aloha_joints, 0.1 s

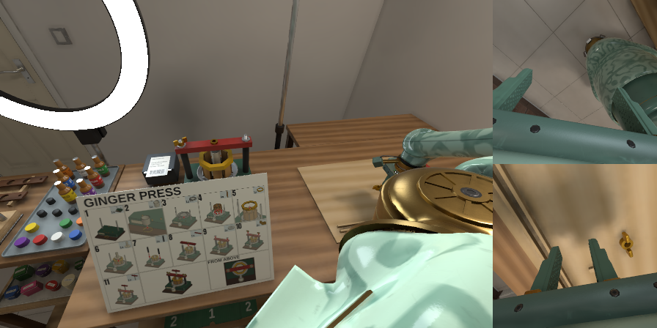R joints 83 118 -118 81 120 -62 -71, 85 -709 894, 0 0 -100, 71 -70 0, 38. L joints -36 64 -18 131 52 -78 71, 155 337 781, -1 -1 -100, 0 -100 1, 110. Torso joints 378. Base. Head -45 41. Camera 113 -58 1423, 53 -53 -66, -71 -71 0
[-0.622, 1.118, -0.308, 2.284, 0.908, -1.357, 1.237, 1.00, 1.453, 2.052, -2.064, 1.417, 2.101, -1.080, -1.239, 0.34, 0.378, 0.000, 0.000, 0.000, -0.787, 0.724]

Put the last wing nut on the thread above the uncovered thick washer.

[-0.626, 1.116, -0.308, 2.289, 0.903, -1.360, 1.242, 1.00, 1.458, 2.051, -2.070, 1.409, 2.106, -1.080, -1.249, 0.34, 0.378, -0.010, -0.013, 0.020, -0.788, 0.724]
